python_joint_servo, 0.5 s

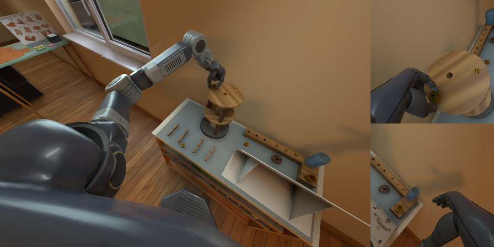R joints 86 57 -37 83 61 -95 -30, 392 -572 301, 0 0 -100, 100 0 0, 96, tips 15 -12 123, 21 106 124, 4 106 125, -13 107 122, -28 104 102. L joints 28 79 -65 70 74 -72 -7, 624 95 325, 0 0 -100, -74 68 0, 8, tips 6 -30 124, 24 -61 126, 7 -45 69, -10 -42 62, -21 -41 56. Torso joints 654. Base. Head 23 55. Camera 100 27 724, 53 23 -82, 39 -92 0
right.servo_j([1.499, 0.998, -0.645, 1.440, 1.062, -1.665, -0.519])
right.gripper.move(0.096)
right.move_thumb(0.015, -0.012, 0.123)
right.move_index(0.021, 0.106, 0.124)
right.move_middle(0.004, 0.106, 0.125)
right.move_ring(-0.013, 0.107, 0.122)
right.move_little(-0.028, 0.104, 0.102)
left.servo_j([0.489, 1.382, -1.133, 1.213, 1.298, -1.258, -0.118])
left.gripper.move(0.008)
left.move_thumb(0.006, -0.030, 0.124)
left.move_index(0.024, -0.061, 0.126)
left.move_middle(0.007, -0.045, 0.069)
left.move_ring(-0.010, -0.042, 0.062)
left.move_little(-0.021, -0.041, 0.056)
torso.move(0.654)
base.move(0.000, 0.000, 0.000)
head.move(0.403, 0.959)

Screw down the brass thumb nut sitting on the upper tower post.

left.servo_j([0.489, 1.382, -1.133, 1.211, 1.299, -1.258, -0.122])
left.gripper.move(0.005)
left.move_thumb(-0.002, -0.032, 0.124)
left.move_index(0.032, -0.061, 0.125)
left.move_middle(0.007, -0.045, 0.070)
left.move_ring(-0.010, -0.042, 0.061)
